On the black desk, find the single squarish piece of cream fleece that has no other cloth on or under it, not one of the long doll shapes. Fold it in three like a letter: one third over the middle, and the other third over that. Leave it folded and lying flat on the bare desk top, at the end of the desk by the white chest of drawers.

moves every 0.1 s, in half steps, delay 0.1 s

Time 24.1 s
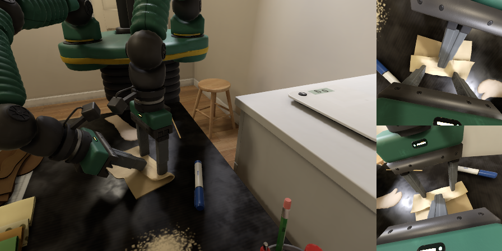C531 R472588351561567543559499419000e397506383 L477590355496600497439500579077e489471416

hold
hold
L501498501
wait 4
L501498501
hold
hold
hold
R500502503 L501502501500500500533
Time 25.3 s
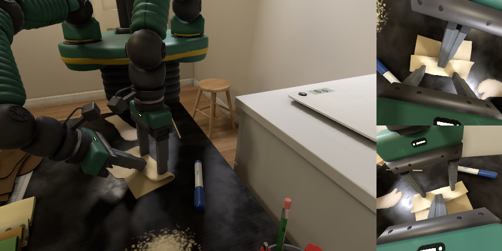C531 R472588351561567544559500419000e397506383 L477590355496600497439500579077e489470416

L504506501
hold
hold
R501502501
hold
L503504503
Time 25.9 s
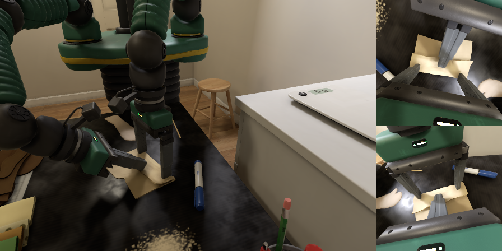C531 R472588351561567543559500419000e397506383 L477590356496600496439500579109e489471416

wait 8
L503502503
L501486501
L500470500500500503500
L493470493491500514500
R500500503 L487482490481500524500
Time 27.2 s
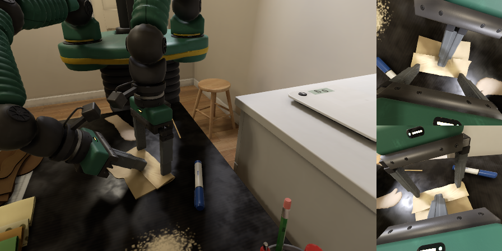C531 R472588351561567544559500419000e397506383 L476586355492600494439500579110e491467418

R500490500500496503500 L490498493484500518500
R497478497500494503500 L497506497
R499468499 L506508506500500503500
R501466504500498500500 L514502514
R517478517 L521496519
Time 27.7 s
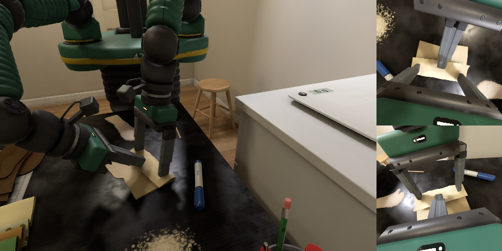C531 R471583351559567545561500421000e398503383 L476587355484598488439500579110e497465419

R532494528 L521496519
R528512523 L515498513
R514526512
R504528504
R500522503 L499496501
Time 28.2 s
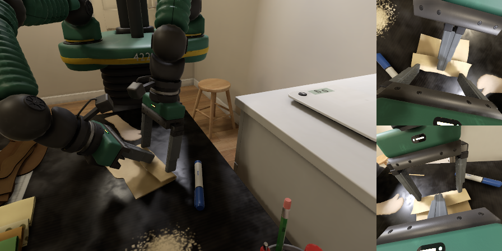C531 R476587355558567546561501421000e399504383 L479587357484598488439500579110e499464419

R500510503 L501486504503500494500
R500502503 L504478504506500492500
L503482503
hold
hold
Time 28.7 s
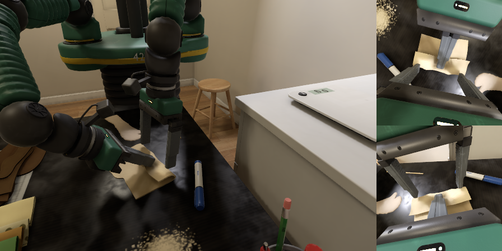C531 R476588355559567546561500421000e400506383 L480584357487599490439500579110e496463420

hold
L499494501504498493460
L497494500509496486460
L496496499509498486460
L496500499507500490460
L497506500504500496461
